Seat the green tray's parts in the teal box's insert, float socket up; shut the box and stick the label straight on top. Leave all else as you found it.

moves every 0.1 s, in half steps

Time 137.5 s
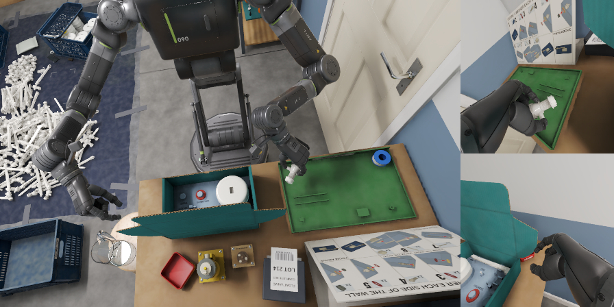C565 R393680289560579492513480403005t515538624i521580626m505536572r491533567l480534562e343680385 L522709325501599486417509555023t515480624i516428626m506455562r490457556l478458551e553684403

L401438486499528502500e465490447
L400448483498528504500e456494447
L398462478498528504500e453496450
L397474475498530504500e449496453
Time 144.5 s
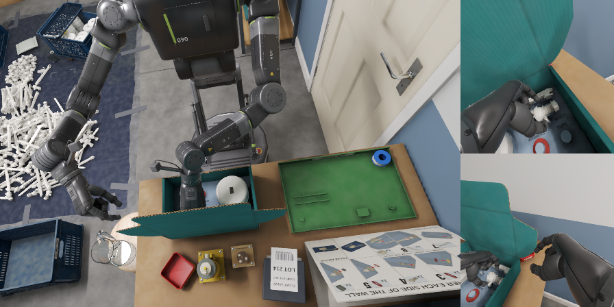C565 R392680289560579492513480403005t515538624i521580626m505536572r491533567l480534562e343680385 L435717295478597496488501599029t515484624i515423626m506457574r490460566l478461560e505675372

L536476523501494498500t500505500i500495500
L572456544501488498500t500509500i500491500
L596444555501486498500e590502515
L599448554503486497500e585496517
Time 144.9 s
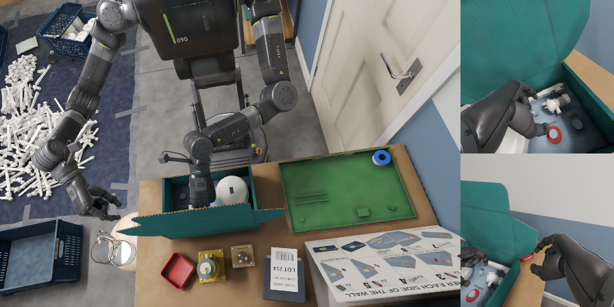C565 R392680289560579492513480403005t515538624i521580626m505536572r491533567l480534562e343680385 L447710302479598495482501598040t515491624i515415626m506457574r490460566l478461560e517676374

L598454549504486495500e579494519
L599464548504484495500e577496524
L603476545503484497500e578498531
L607482545503484497500e577496538
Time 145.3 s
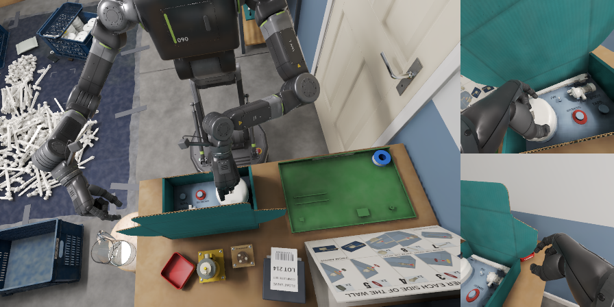C565 R392680289560579492513480403005t515538624i521580626m505536572r491533567l480534562e343680385 L466703310482598494472500596042t515493624i515414626m506457574r490460566l478461560e533675379

L612492543504484495500e579496545
L614494539504484495500
L612498538503484497500
L612498538503484497500
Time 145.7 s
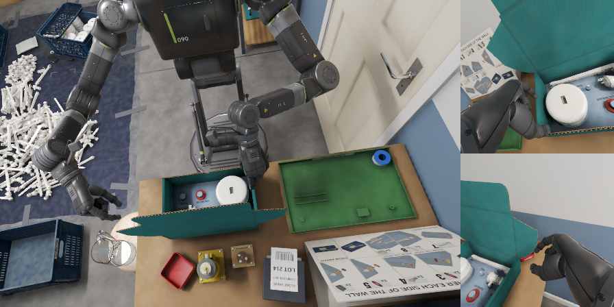C565 R393680289560579492514480403005t515538624i521580626m505536572r491533567l480534562e343680386 L489702318485599495461499592042t515493624i515414626m506457574r490460566l478461560e549674389

L614498539504484495500
L613498536504484495500e569476560
L613500536502484495500e566472563
L614500535502482496500e564468567
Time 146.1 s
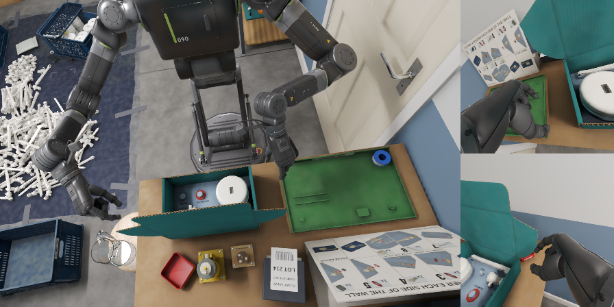C565 R393680289560579492513480403005t515538624i521580626m505536572r491533567l480534562e343680385 L512702325488599495451498587042t515493624i515414626m506457574r490460566l478461560e563670402

L612502534503484497500
L612504529503484497500
L614510526502484495500
L613512523502484495500
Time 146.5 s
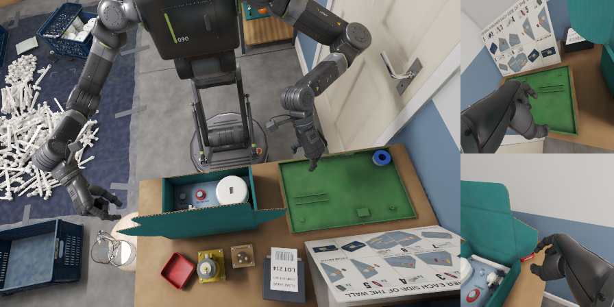C565 R393680289560579492514480403005t515538624i521580626m505536572r491533567l480534562e343680385 L535704331491600496441498581042t515493624i515414626m506457574r490460566l478461560e573664415

L616514520502484496500
L613514517503484497500
L616518516503482497500
L614516515502482496500e517468534
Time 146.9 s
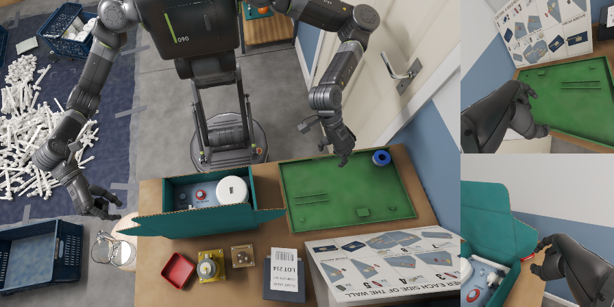C565 R393680289560579492513480403005t515538624i521580626m505536572r491533567l480534562e343680385 L558707334494600497432498573042t515493624i515414626m506457574r490460566l478461560e579658426

L614516515502484495500e516466532
L614516515502484495500
L614516515502484495500
L613516517502484496500
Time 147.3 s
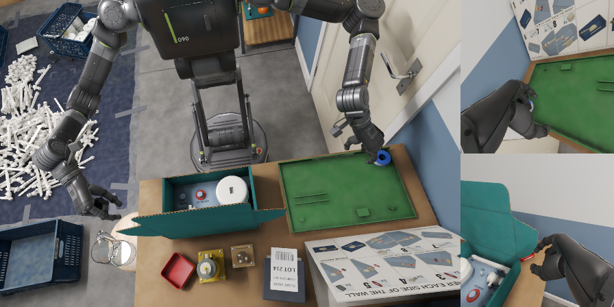C565 R393680289560579492513480403005t515538624i521580626m505536572r491533567l480534562e343680385 L582711337497600499424499565042t515493624i515414626m506457574r490460566l478461560e582652431

L612516516502484496500
L605520515502484496500
L578536512502488496500
L543548507
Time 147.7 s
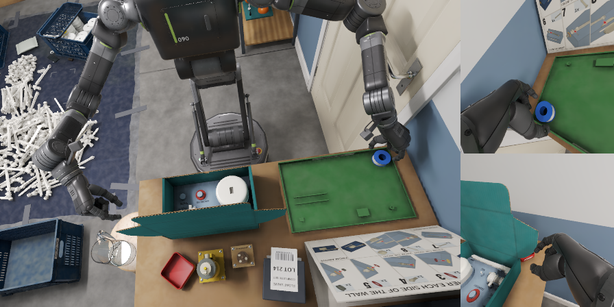C565 R393680289560579492514480403005t515538624i521580626m505536572r491533567l480534562e343680385 L602716339499600500418499557042t515493624i515414626m506457574r490460566l478461560e582652432

L516536503499498497500
hold
L497498501
hold
